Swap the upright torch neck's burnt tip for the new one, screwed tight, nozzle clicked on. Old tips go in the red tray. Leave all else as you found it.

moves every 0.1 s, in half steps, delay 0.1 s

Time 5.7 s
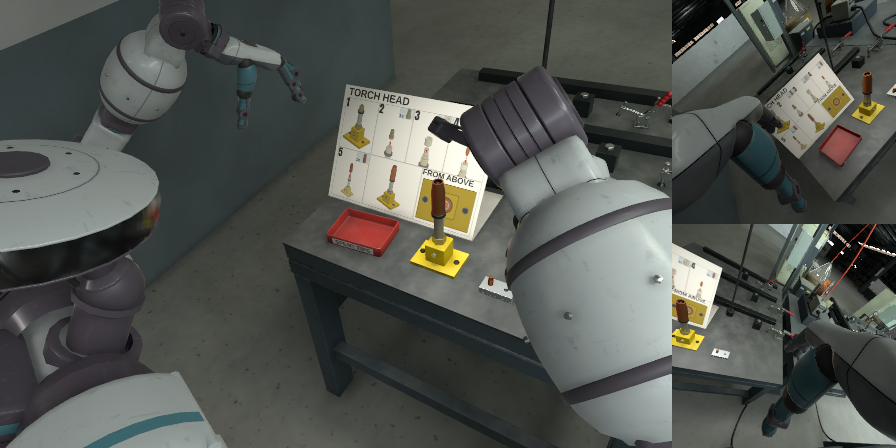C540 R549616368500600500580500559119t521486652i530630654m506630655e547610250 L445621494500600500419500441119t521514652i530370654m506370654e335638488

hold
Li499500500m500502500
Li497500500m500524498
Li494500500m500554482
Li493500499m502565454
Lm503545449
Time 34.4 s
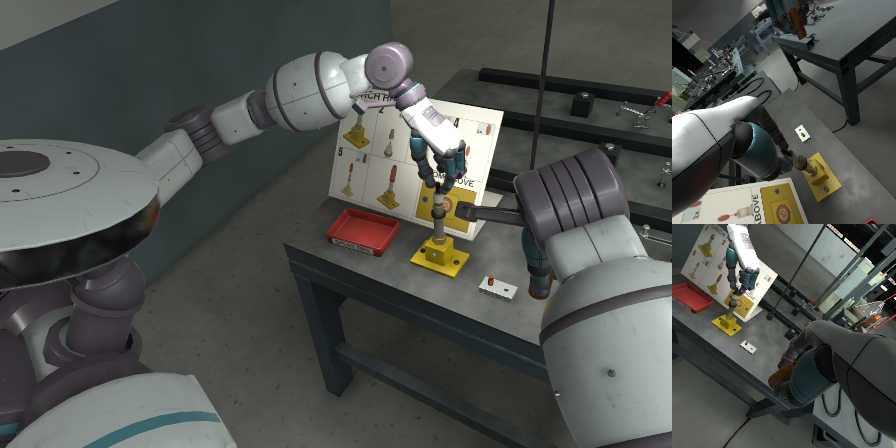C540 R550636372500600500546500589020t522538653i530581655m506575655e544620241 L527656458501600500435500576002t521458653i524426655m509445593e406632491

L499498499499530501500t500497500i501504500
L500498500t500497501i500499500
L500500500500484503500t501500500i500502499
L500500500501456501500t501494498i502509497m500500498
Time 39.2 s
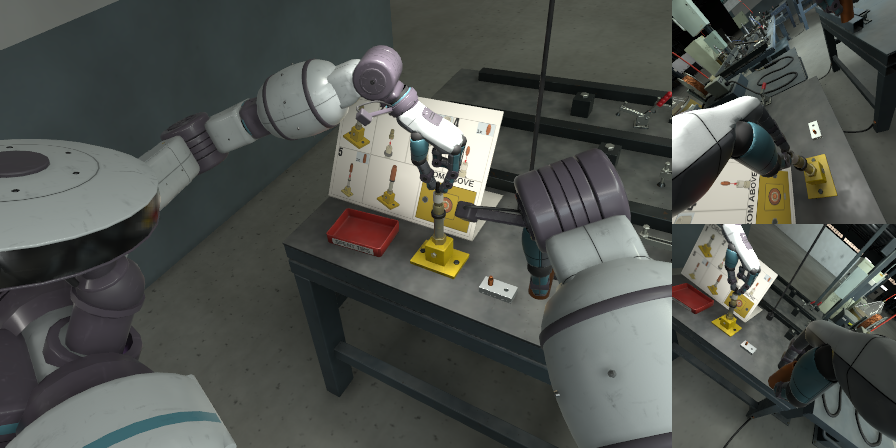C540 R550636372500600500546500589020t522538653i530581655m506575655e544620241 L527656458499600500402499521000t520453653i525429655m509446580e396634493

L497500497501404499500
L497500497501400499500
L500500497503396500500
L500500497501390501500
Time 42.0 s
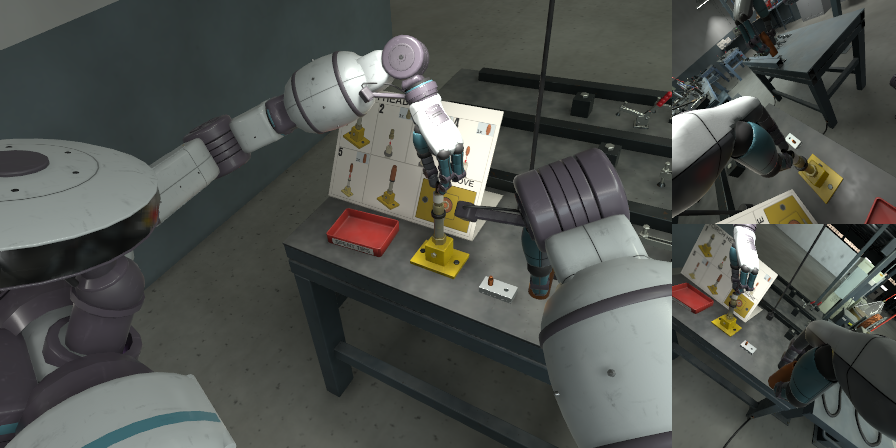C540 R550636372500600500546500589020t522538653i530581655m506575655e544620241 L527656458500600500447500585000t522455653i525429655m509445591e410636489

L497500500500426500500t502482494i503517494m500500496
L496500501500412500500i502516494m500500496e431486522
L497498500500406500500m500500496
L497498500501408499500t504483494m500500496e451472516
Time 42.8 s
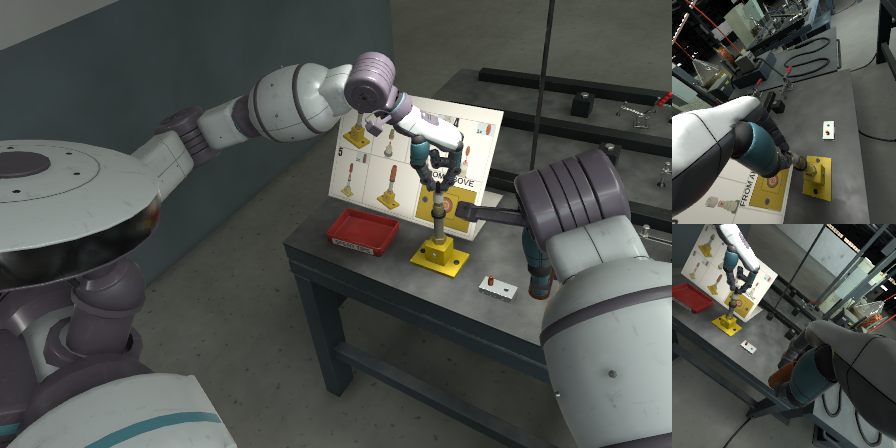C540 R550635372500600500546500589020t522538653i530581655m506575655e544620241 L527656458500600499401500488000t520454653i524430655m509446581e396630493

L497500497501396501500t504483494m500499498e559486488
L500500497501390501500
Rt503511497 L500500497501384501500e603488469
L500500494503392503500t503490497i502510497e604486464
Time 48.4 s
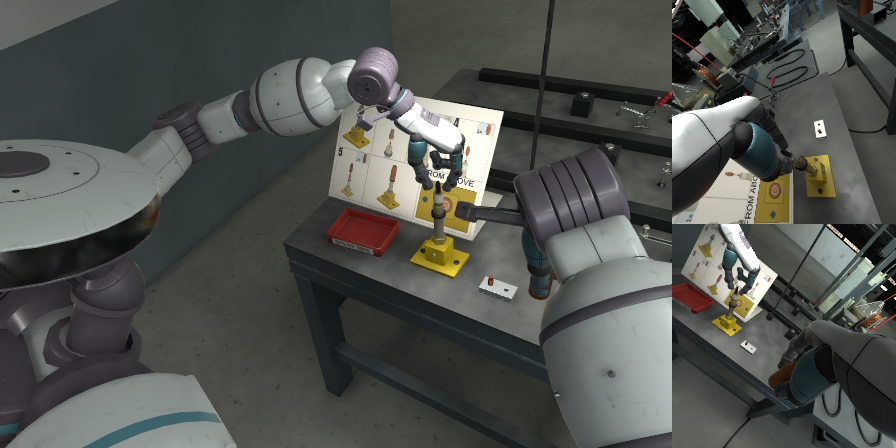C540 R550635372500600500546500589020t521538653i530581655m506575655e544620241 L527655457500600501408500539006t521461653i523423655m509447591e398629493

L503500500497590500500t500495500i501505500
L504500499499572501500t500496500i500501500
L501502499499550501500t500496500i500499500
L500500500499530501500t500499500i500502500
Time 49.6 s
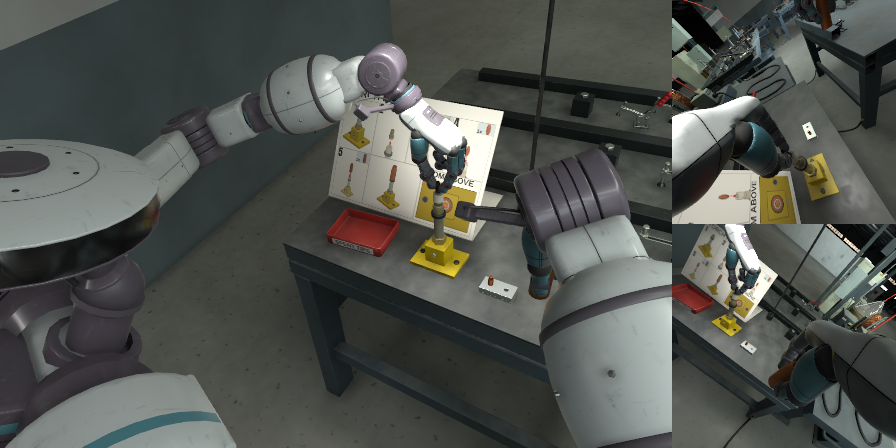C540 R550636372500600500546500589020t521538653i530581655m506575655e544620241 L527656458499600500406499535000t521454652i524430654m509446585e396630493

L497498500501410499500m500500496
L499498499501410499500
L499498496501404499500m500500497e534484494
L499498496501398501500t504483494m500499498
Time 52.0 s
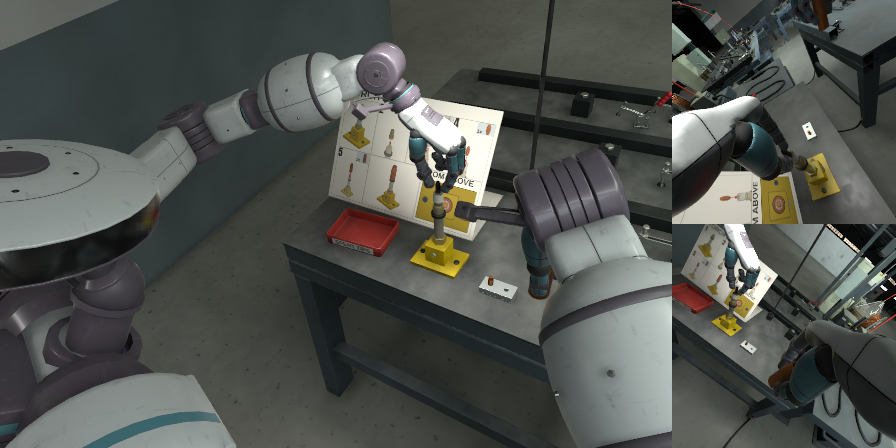C540 R550636372500600500546500589020t522538653i530581655m506575655e544620241 L527655458500600501423500564001t521458653i524426655m509445592e403632491

L501502499499562501500t500495500i500501500
L500500500500536503500t500498499i500503499
L499500499500516503500t501492497i502510497m500500498
Lt501486495i503517494m500501496
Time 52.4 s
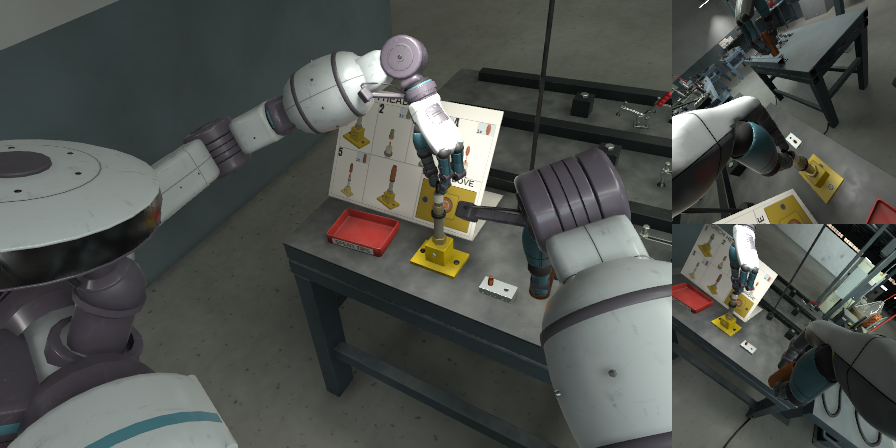C540 R550636372500600500546500589020t522538653i530581655m506575655e544620241 L527655458501600500450500587000t521455653i524428655m509445592e412637488

L500500500t502483494i503519493
Lt502483494m500500496
L499500501500490500500t503482494m500500496
L499500501500470500500m500500496
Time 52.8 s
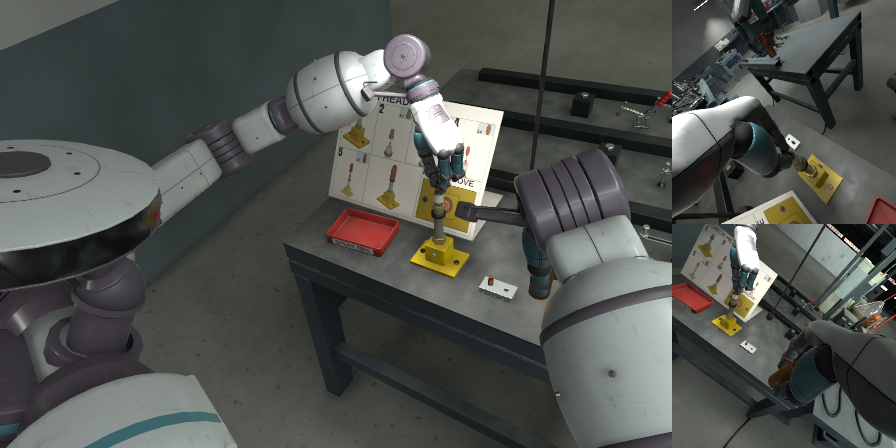C540 R550636372500600500546500589020t522538653i530581655m506575655e544620241 L527655457500600500451500587000t521454653i524430655m509446587e412637488

Rt501512497 L499498501500446500500m500500496
L497498500500424500500
L496500501501410499500m500500496
L497500500501406499500
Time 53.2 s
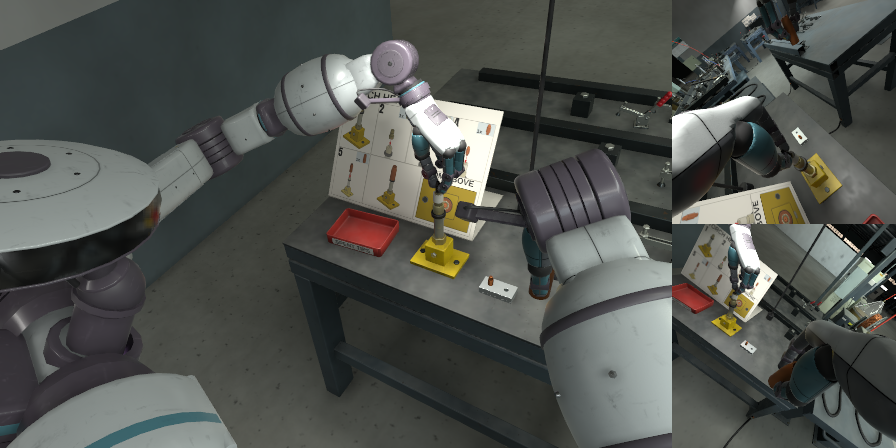C540 R550636372500600500546500589020t522538653i530581655m506575655e544621241 L527655457499600500421499561000t520454653i524430655m509446583e402637491

L497500500501406499500
L497500500501406499500m500499498
L497500500501404499500
L497500497501404499500
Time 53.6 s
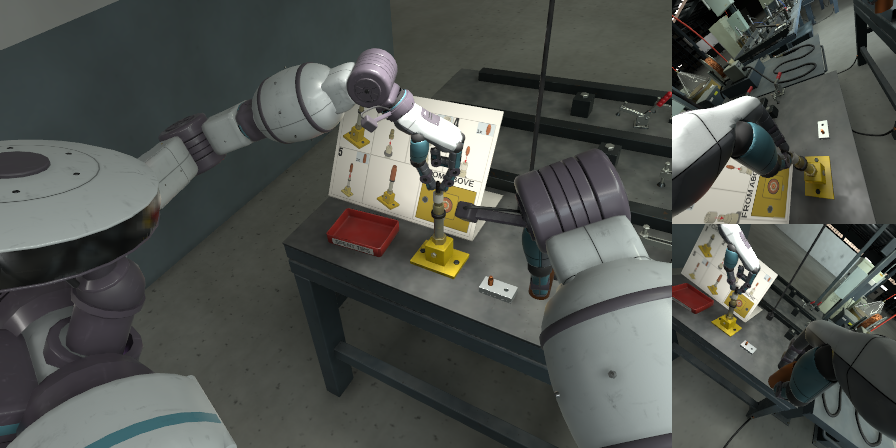C540 R550636371500600500546500589020t522538653i530581655m506575655e544621241 L527655458499600500400499500000t520454653i524430655m509445579e397635493

L497500497501400499500
L499500496501394499500
L500500497501388501500
L500500497503384503500t504484495i503517494e607494464
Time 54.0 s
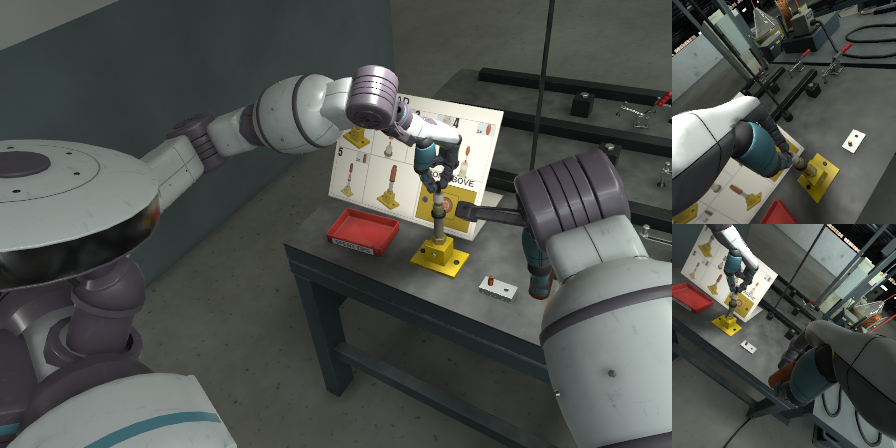C540 R550636372500600500546500589020t522538653i530581655m506575655e544620241 L526655457501600499423500436000t520454653i524430655m509445579e408635490

L500500494503400503500t502492498i502508498e598484464
L500500494503428503500t500499500i500499500e569456478
L500500497503470503500t500501500e524432498
L500500500503510503500e485440513
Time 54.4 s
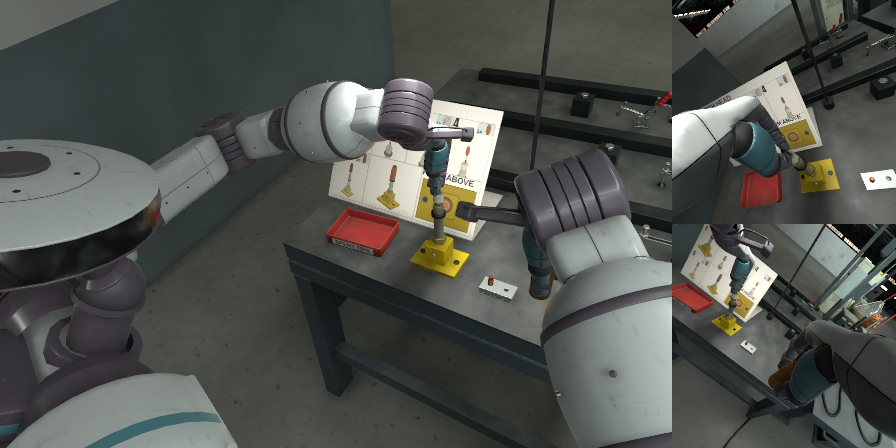C540 R550636372500600500546500589020t522538653i530581655m506575655e544621241 L526655457501600499474499404000t520454653i525428655m509445579e420628486

L499500501501554501500t501501500i500500499
L499500501499590501500t501501500i500499500
L499500504499608499500t500504500i499496500e397504534
L500498503499610499500t500504500
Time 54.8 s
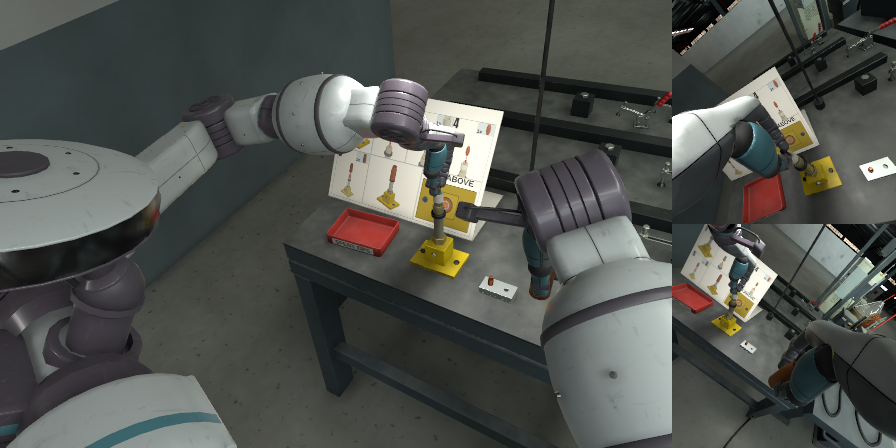C540 R550636371500600500546500589020t522538653i530581655m506575655e544620241 L526655457499600500437500423001t520456653i524426655m509445579e407625491

L499498501497606497500m500500501
L501498501497602497500t501502500m500500502e437514514
L501500504497596497500m500501509
L503496503497592497500m500501506
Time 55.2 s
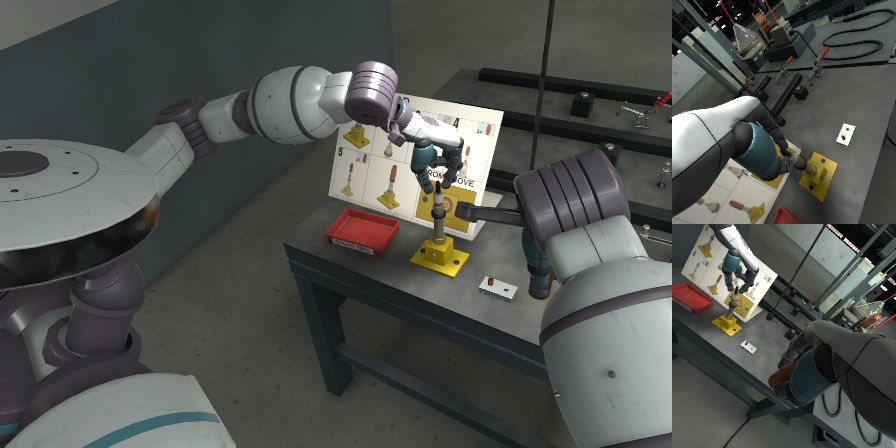C540 R550635371500600500546500589020t522538653i530581655m506575655e544620241 L526656457499600502401499483006t521460653i523423655m509445581e395626494

L501498501496590499500m500503506
L501500501496590499500t500498500i500502500m499500507
L501500501496594499500t501495500i501506500
L504500501497596500500
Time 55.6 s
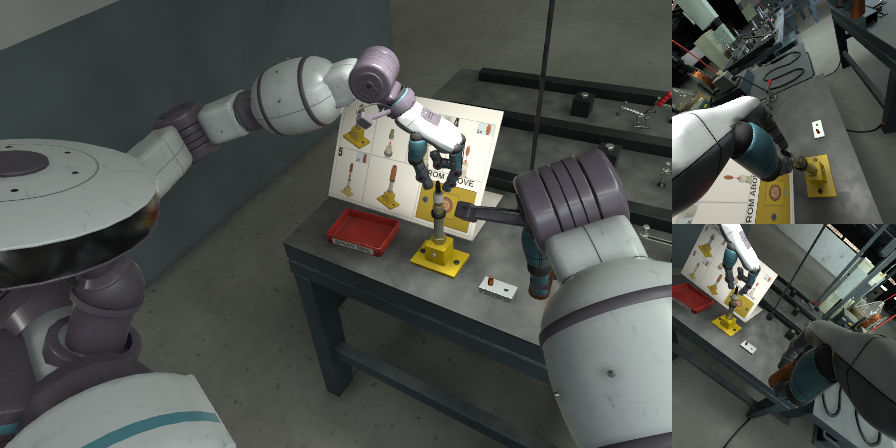C540 R550636372500600500546500589020t522538653i530581655m506575655e544620241 L526655458500600501410499544003t521459653i524424655m508447591e398630493

L504500499497586500500t500496500m500499501
L503500500499566501500t500496500i500500499
L500500500499542501500t500498499i500504499
L500500500499524501500t501492497i502512497m500500497
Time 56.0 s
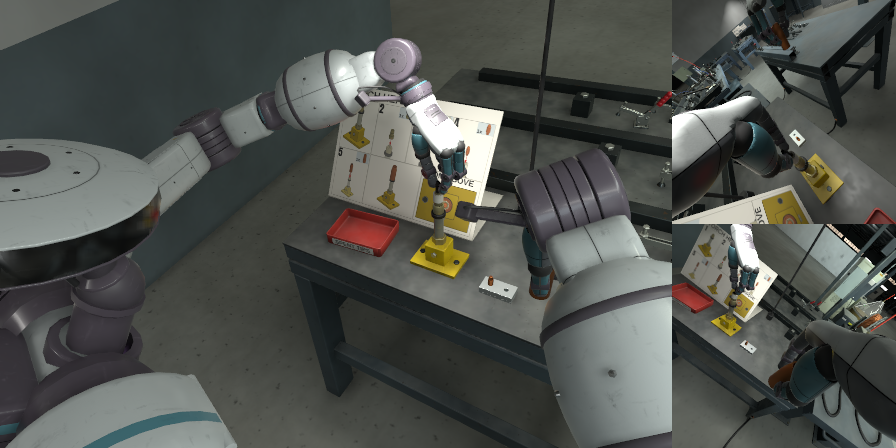C540 R550636372500600500546500589020t522538653i530581655m506575655e544620241 L527655458501600500444500583000t522455653i524427655m508446593e409633489

L500500500500500500500t501486495i503519494m500501496
L500500500501474501500t501483494i503519493m500500496
L497498500501444501500t501482494i503518493m500500496
L496498501500422500500m500500496e435490521
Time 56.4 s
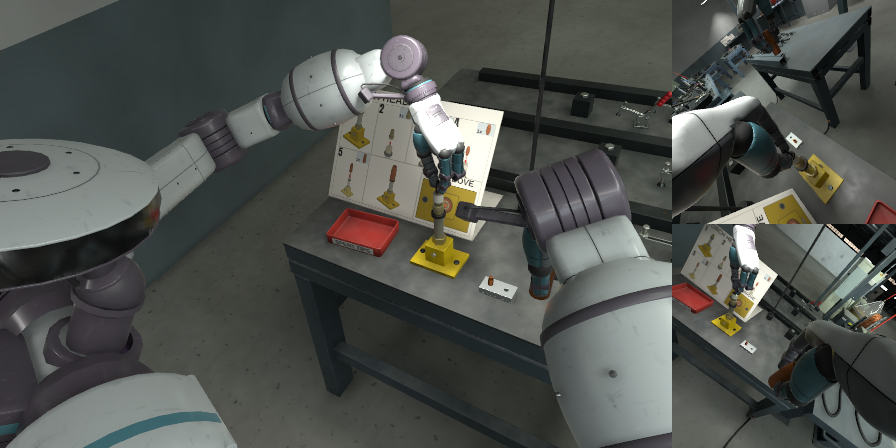C540 R550636371500600500546500589020t522538653i530581655m506575655e544620241 L527655457500600500440500580000t521454653i524430655m508446588e407633490

L496498501500408500500t503482494m500500496
L497498500500406497500m500500496
L497498500500408497500
L497498500500410497500t504483494m501500496e476478507
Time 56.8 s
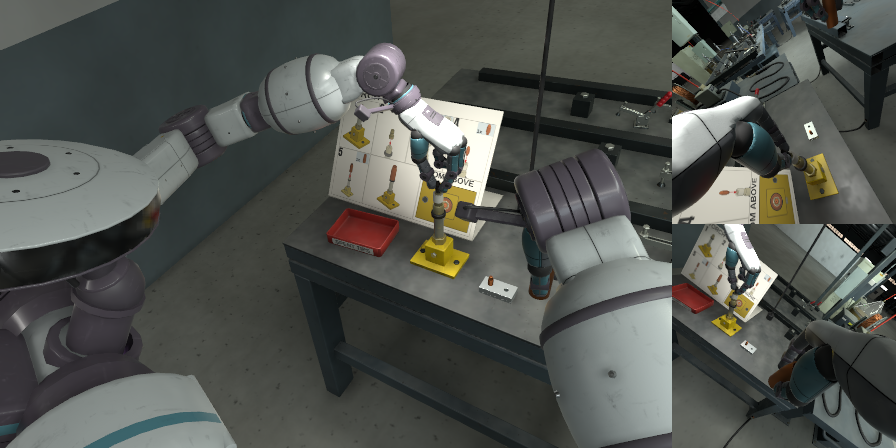C540 R550636371500600500546500589020t522538653i530581655m506575655e544620241 L527655458499600500405499531000t520454653i524430655m508446583e396630493

L497500500501410499500
L499498499501408499500
L497500497501402499500m500499498
L499500496501396501500e563484486
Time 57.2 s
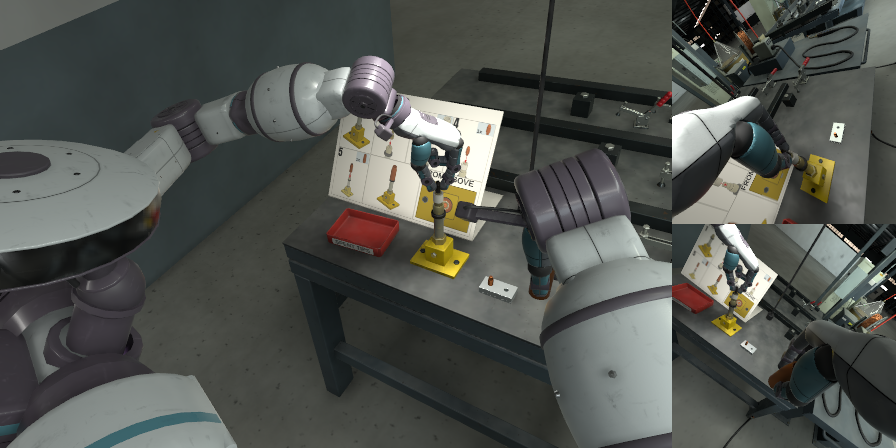C540 R550636371500600500546500589020t522538653i530581655m506575655e544621241 L527655458500600499405500469000t521454653i524430655m509445580e398627493

L499500496501390501500
L501500496503384503500
L500500494503396503500t502492497i502509497e600484466
L500498494503424503500t500499500i500499500e577476472
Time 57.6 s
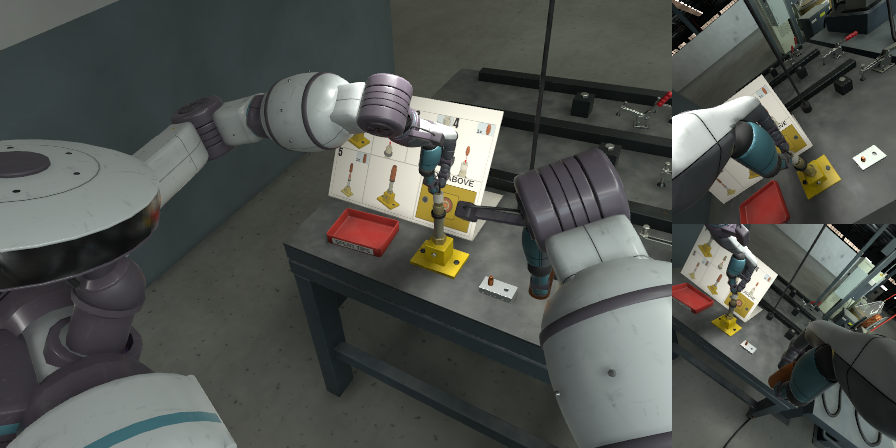C540 R550636372500600500546500589020t522538653i530581655m506575655e544620241 L526655457501600498452499412000t520454652i524430655m509444579e415625488

L500498497503466503500t501501500
L500500500503506503500
L500500500503550503500t501501500i500500499
L499500501501588501500t501501500e417496531
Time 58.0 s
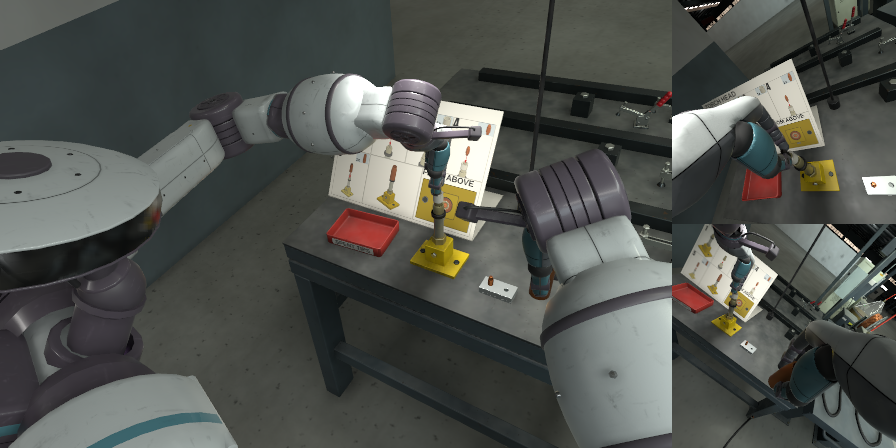C540 R550636372500600500546500589020t522538653i530581655m506575655e544621241 L526655457500600500467500406000t520455653i524427655m509444579e417623488

L497500503500608500500t500504500i499497500
L497498503499610499500t500504500i499496500
L500500503497606497500e415514521
L501498504497598497500t500501500i500499500m500500502
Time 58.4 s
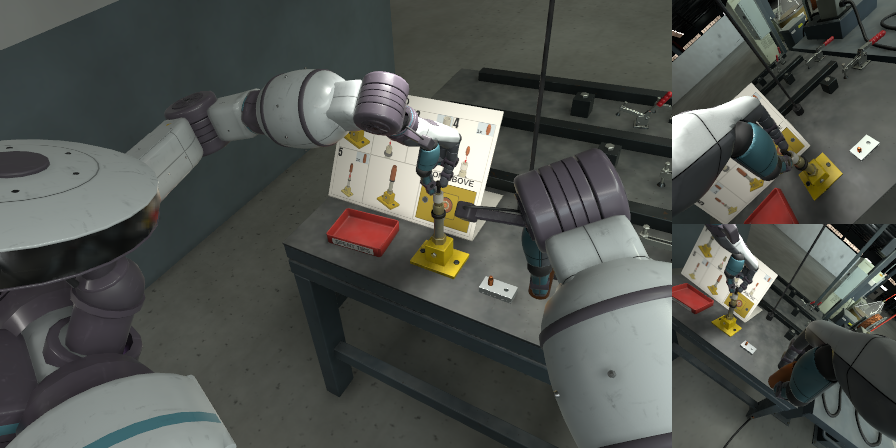C540 R550635372500600500546500589020t522538653i530581655m506575655e544620241 L526655457499600502414500450004t521459653i524424655m509444579e400624493

L501498504497592497500m500501506
L501498501496590499500t500501500m500501505
L501500501496590499500m499501508e494516500
L501500501496590499500t501501501i500501500m499500510
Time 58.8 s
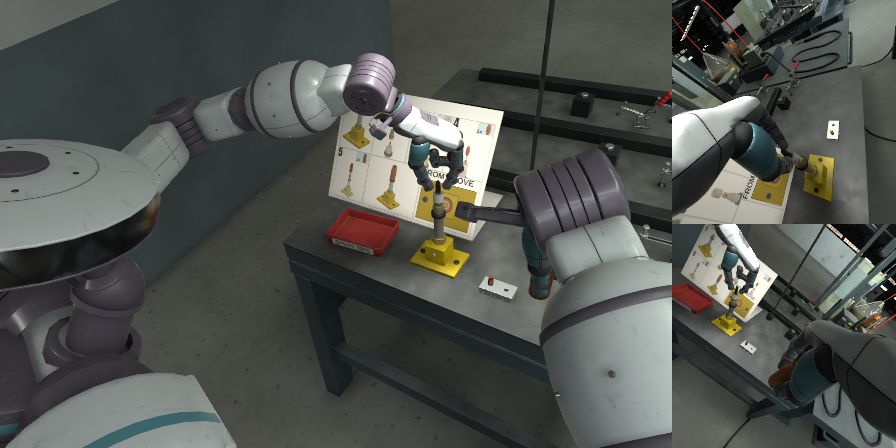C540 R550635371500600500546500589020t522538653i530581655m506575655e544620241 L527655457499600502401499512005t521460653i524423655m509446584e395626494

L501500501496590499500t500497501i500504500
L503500500497592500500t500496500i500505500e559536482
L503500500499588501500t500494500i500505500e582556470
L504502499497574503500t500495500i500500499e581554468
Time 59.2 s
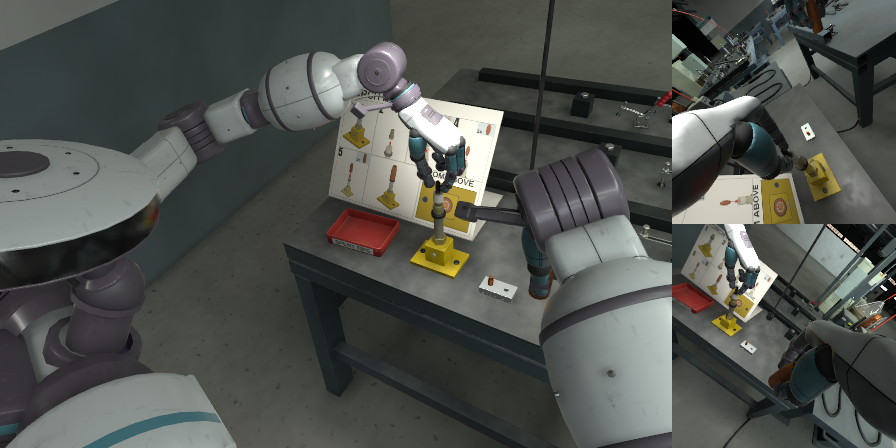C540 R550635372500600500546500589020t522538653i530581655m506575655e544620241 L527655458501600501426500567001t521457653i524426655m508446593e405633491

L501502499497554503500t500495500i500499500
L500500500499530501500t500498499i500503499
Lt501492497i502511498m500500497
Lt502485494i503518494m500501496
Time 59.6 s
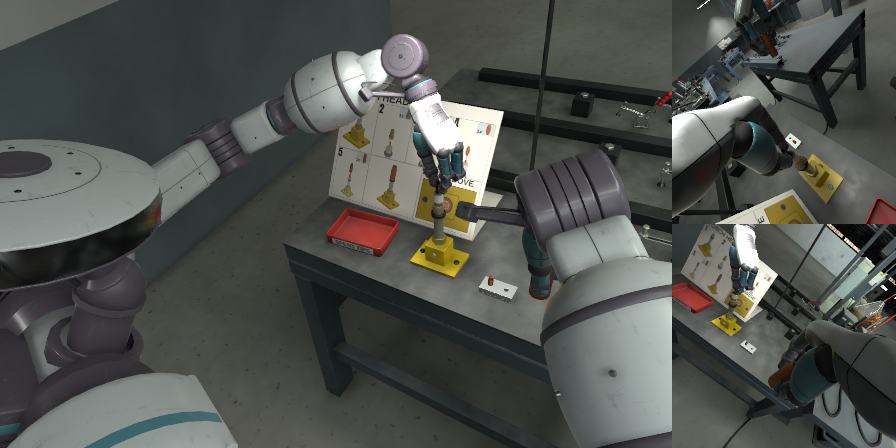C540 R550636372500600500546500589020t522538653i530581655m506575655e544620241 L527655458501600500451501587000t521455653i524427655m508445593e412637488

Lt502482493i503519493m500501496
Lm500500496
L497500500501484501500t502482494m500500496
L497500500501464501500t503482494m501500496
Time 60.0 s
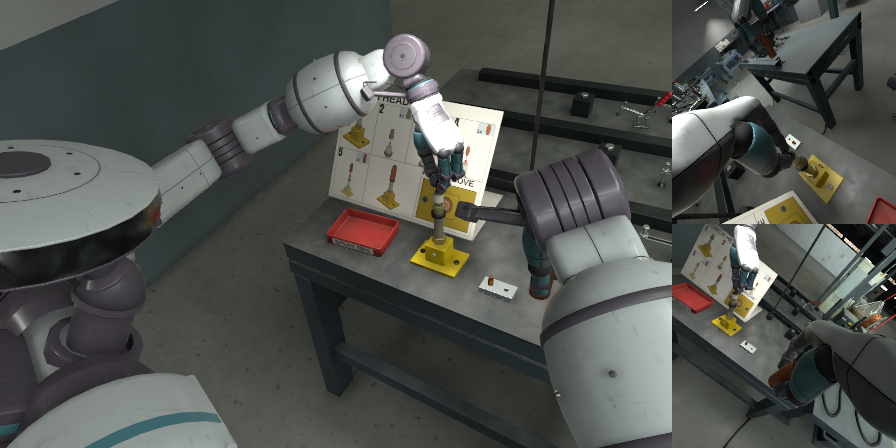C540 R550636372500600500546500589020t522538653i530581655m506575655e544620241 L527655457500600500451501587000t521454653i524430655m508446588e412637488

L497498500500438500500m501500496
L499498501500418500500
L497498500500406500500m500500496e432488521
L497500500501406499500
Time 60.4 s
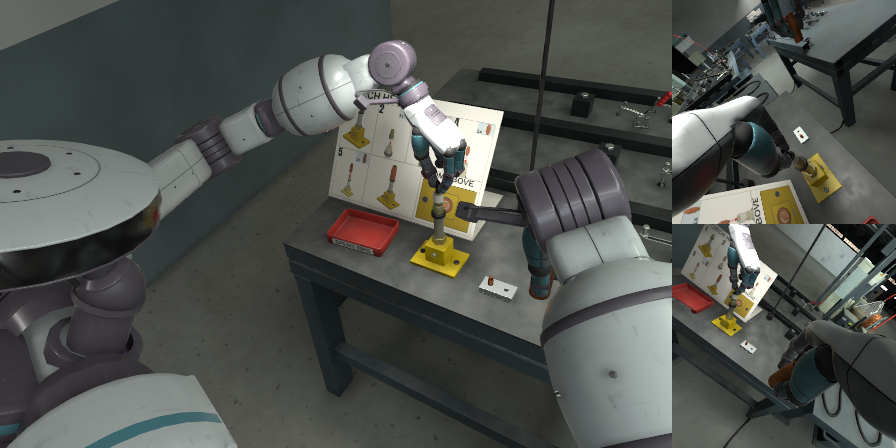C540 R550636372500600500546500589020t522538653i530581655m506575655e544621241 L527655458499600500418499557000t520454653i524430655m509446583e401636491

L497500500500406497500m500499497e463496509
L497500500500406497500
L496500499501404499500
L497500497503402500500
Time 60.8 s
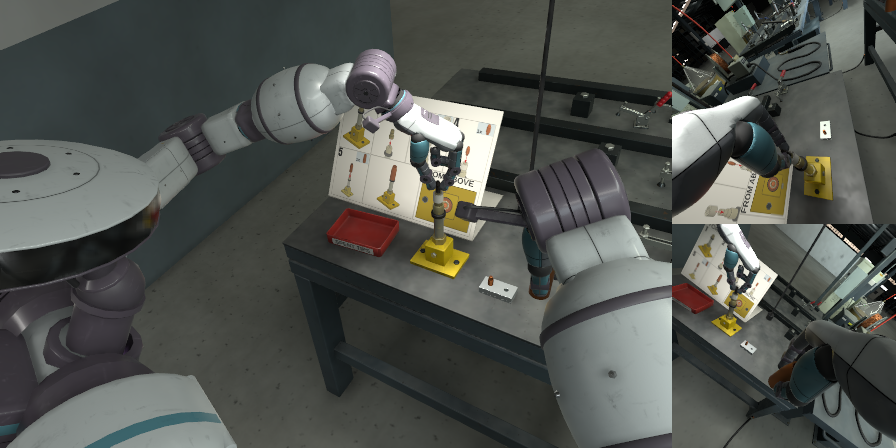C540 R550636372500600500546500589020t522538653i530581655m506575655e544620241 L527655458500600499400499495000t520453653i524430655m509445580e397635492

L499500496503398500500
L499500496503394500500
L499500496501388501500e593490473
L501500496501386501500t504486495i502514495m500499499
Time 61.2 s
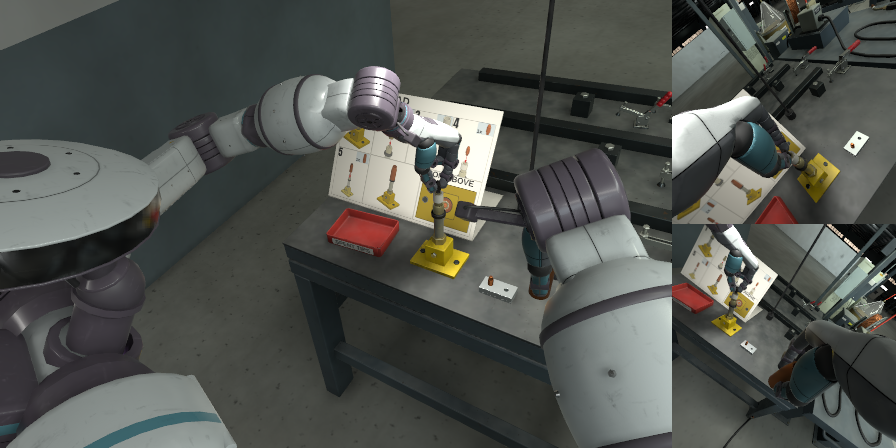C540 R550636372500600500546500589020t522538653i530581655m506575655e544621241 L526655457501600499427500432000t520453653i524429655m509445579e409635489

L501500496503406503500t502495498i501505498m500500499e590480467
L501500496504438504500t499500500i500499500m500501500e555448484
L500498497503484503500t501501500m500501501e510426504
L499498499503522503500t501501500
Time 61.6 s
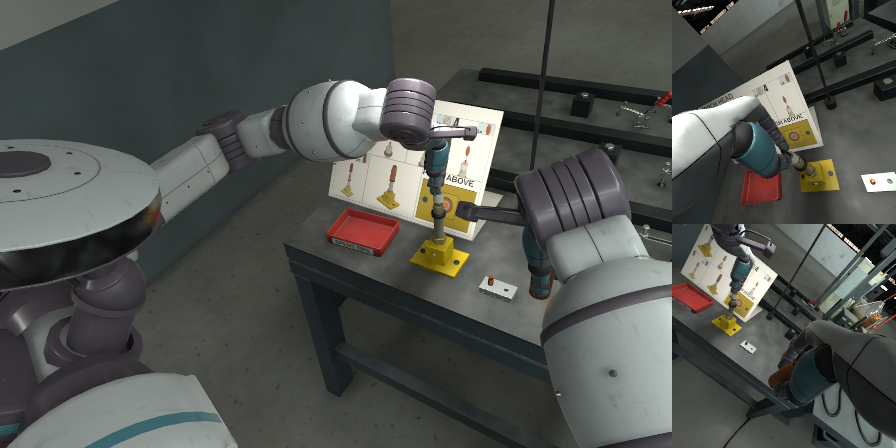C540 R550636372500600500546500589020t522538653i530581655m506575655e544620241 L526655457501600500475500403000t519455653i524428655m509445579e420627486

Rt503512496i500490497 L499500501501566501500t501501500i500500499e433480529
L500500503500598500500t500502500i499498500
L499498504499612499500t500504500i499497500e395504534
L497498503497610497500
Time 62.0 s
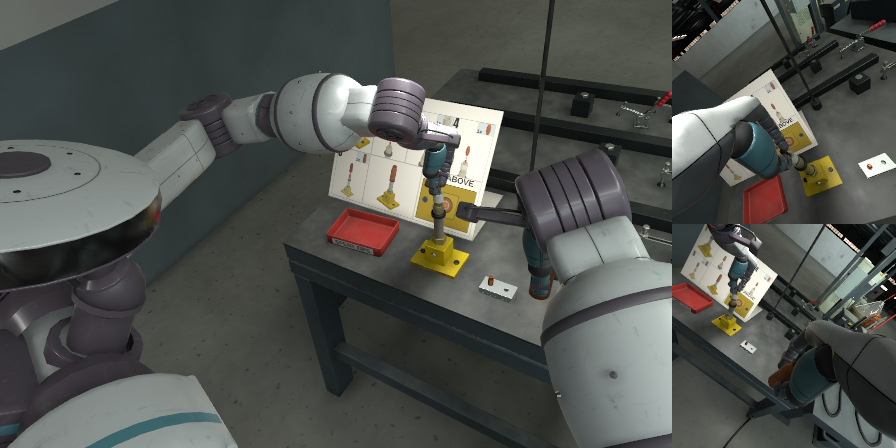C540 R550636372500600500546500589019t522538653i530581655m506575655e544620241 L527655457499600501432500426001t520457653i524426655m509445580e406624491

L499498501497604497500t501503500i500499500m500500502
L501500501497598497500m500503505e445516511
L503500503496594499500i500499500m499501508
L501498504496592499500
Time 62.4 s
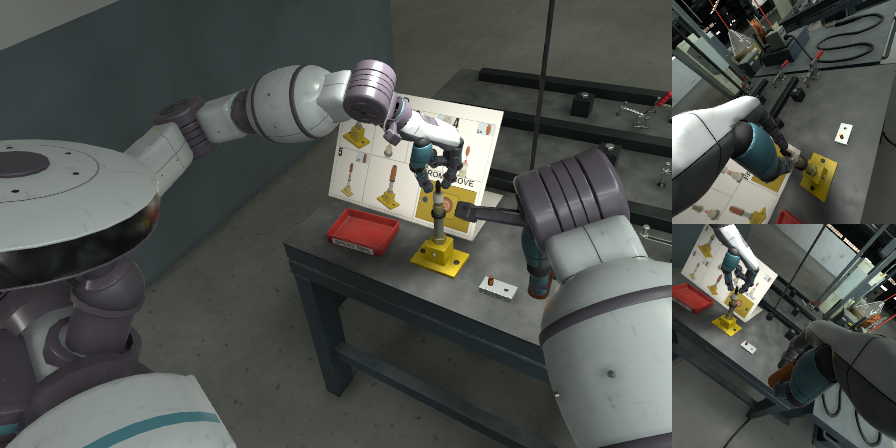C540 R550635372500600500546500589019t523538653i530581655m506575655e544620241 L526655457499600502401499488004t521460653i524424655m509447583e395626494

L501498504496590499500m500500504
L501500501497592497500t501499501i500503500m500499506e525516494
L503500500497594500500t501497501i501505500
L503500500497594500500t501496500e568528479
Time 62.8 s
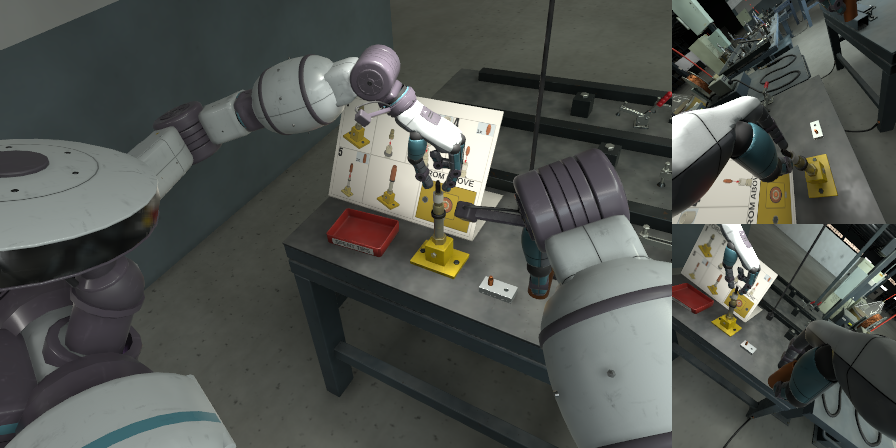C540 R550636372500600500546500589019t523538653i530581655m506575655e544621241 L526655458500600501413499548004t521460653i524424655m509447591e399630493

L504500499497580500500t500494500i500501500
Rt501512497 L503502500497558500500t500495500i500499500
L500498500499536501500t500495500
L500500500500520503500t500495498i501507498m500500499
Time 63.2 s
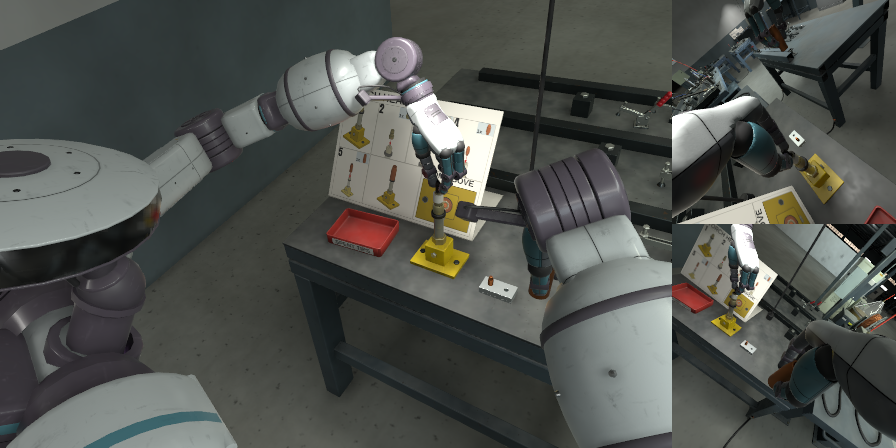C540 R550636372500600500546500589019t522538653i530581655m506575655e544620241 L527655458501600500446501584000t522455654i524426655m509446593e410633489

L501500499501500501500t501489496i502514496m500500496
L501500499500482500500t502483493i503520493
L500498500500452500500i503517494m500500496e458494515
L499498501500426500500t502481493m500500496
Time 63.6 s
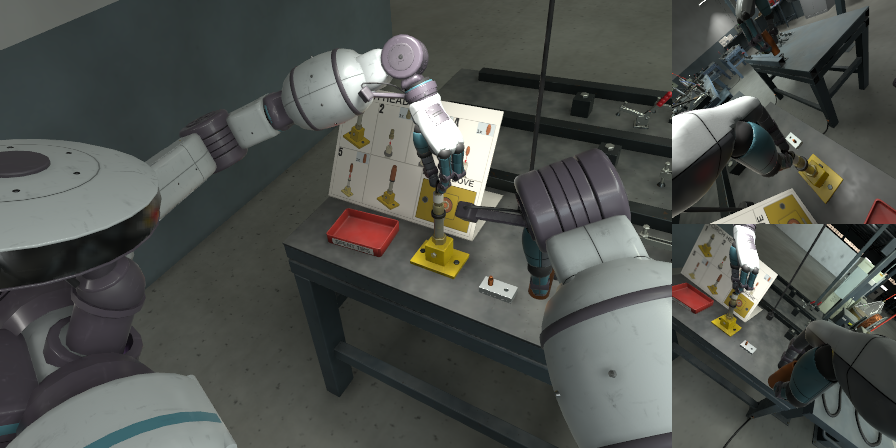C540 R550636372500600500546500589019t522538653i530581655m506575655e544620241 L527655457500600500443500582000t521454653i525430654m509446589e407633490

L497498500500412500500m500500496
L497498500500408500500m500500496
L497498500501408499500e454478514
L497498500501410499500t505482494m500500496
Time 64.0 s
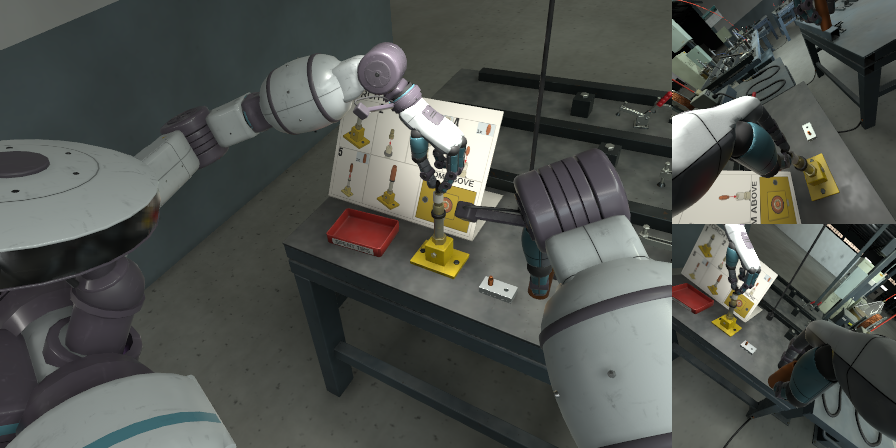C540 R550636372500600500546500589019t522538653i530581655m506575655e544620241 L527655458499600500406499535000t520453653i526430654m509445584e396630493

L499498499500410497500
L499500499501408499500t505483494m500500496
L499500499501406499500e531484494
L500500497503406500500m500499498
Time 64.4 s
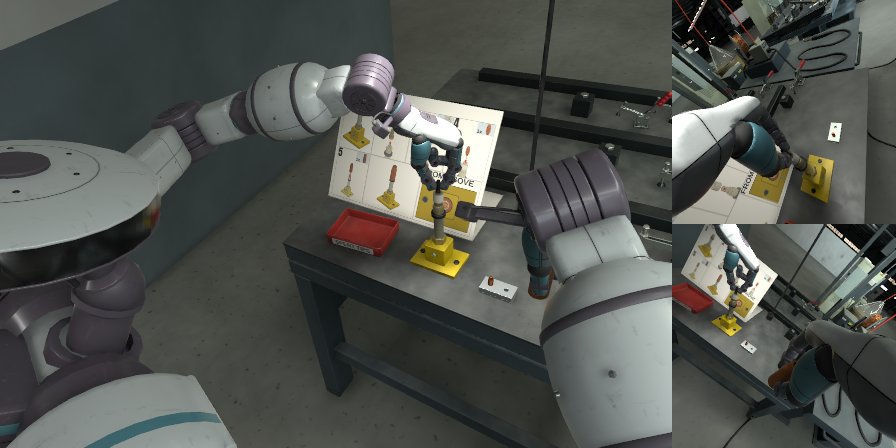C540 R550635372500600500546500589019t522538653i530581655m506575655e544620241 L526655457500600499404499474000t520453653i526429655m509445580e397627493

L500500497503408500500
L500500497503426500500e563490483
L500500497503452503500
L499498499503476503500
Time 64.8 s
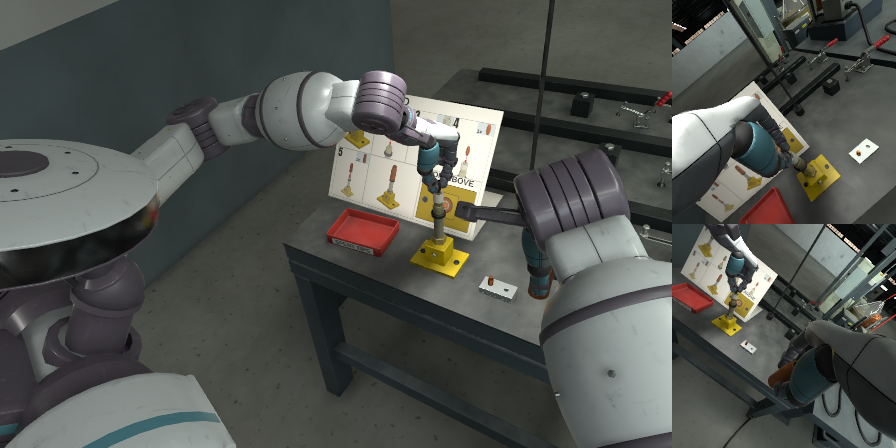C540 R550636372500600500546500589019t522538653i530581655m506575655e544621241 L526655457501600499432500426000t520453653i526429655m509445578e407625491

L499494499
L499492499t506483494
L501492499
hold
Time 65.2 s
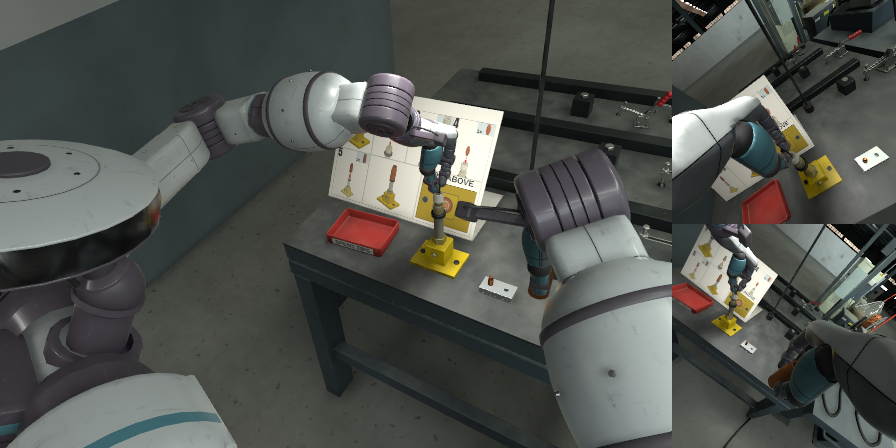C540 R550635372500600500546500589019t522538653i530581655m506575655e544620241 L526654457500600500437500422000t521453653i526429655m509445578e409625490

hold
hold
L499488501
L494478503
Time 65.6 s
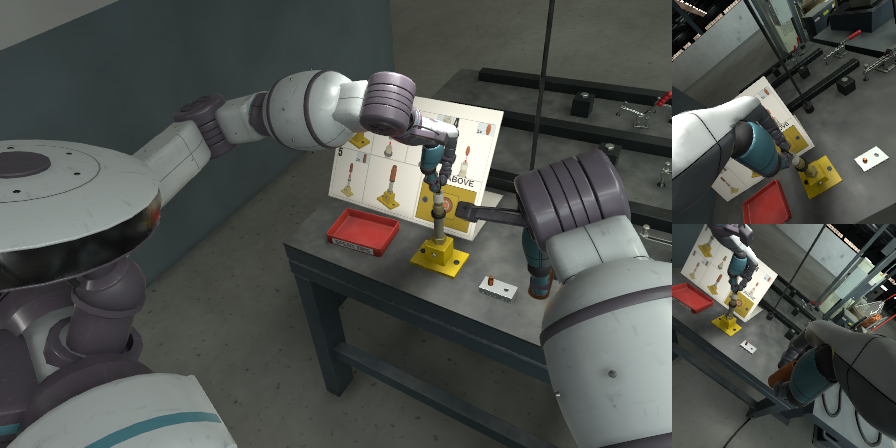C540 R550636372500600500546500589019t522538653i530581655m506575655e544621241 L526654457500600500437500422000t521453653i526429655m509445578e409624490

L478472515
L452478529e448488516
L427490549e417492523
L412506559e393502524
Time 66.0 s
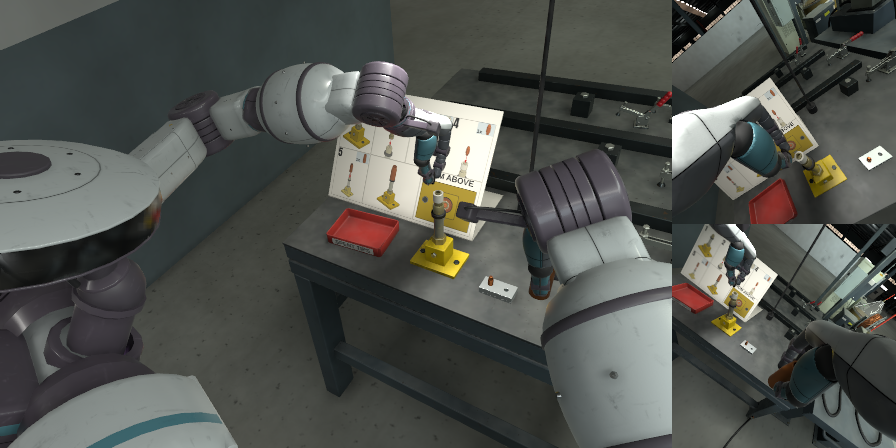C540 R550636371500600500546500589019t522538653i530581655m506575655e544620241 L521649461500600500437501422000t521453653i526429655m509445578e400622493

L416526555499508501500e389512520
L433536544500518500500
L452542532500530500500t506483494
L461544526500536500500
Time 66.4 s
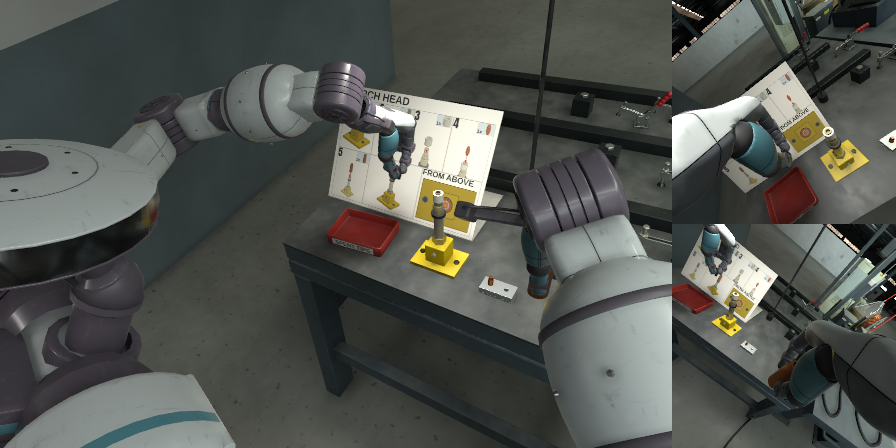C540 R550636372500600500546500589019t522538653i530581655m506575655e544620241 L505654471500600501431501427000t521453653i526429655m509445578e380625496

L461550526499540501500
L457558530499540501500
L455564532499540499500
L455564532499540499500e408506492
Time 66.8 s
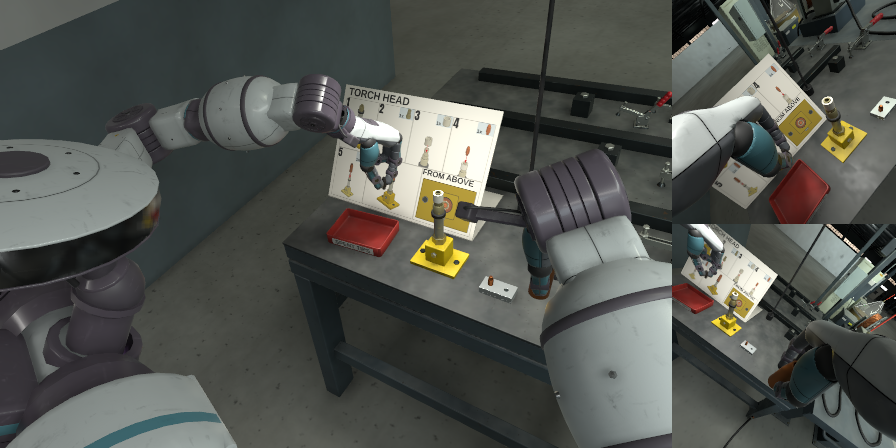C540 R550636372500600500546500589019t522538653i530581655m506575655e544620241 L497665476499600501414500449000t522453653i526429655m509445578e362629495

L454564530499540499500
L457560530499540499500
L466548523499538499500
L478538517499536499500
